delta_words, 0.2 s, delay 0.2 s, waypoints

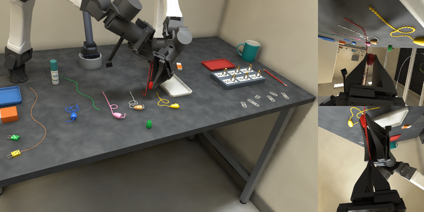R 19 400 859, 80 50 32, -37 0 93, 3. L 37 516 870, -53 50 -68, 79 1 -61, 19. Camera 582, 7 57 82, 99 -12 0

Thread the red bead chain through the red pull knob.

R down 1 tipaway 0 open 1 L right 0 tipaway 0 close 1
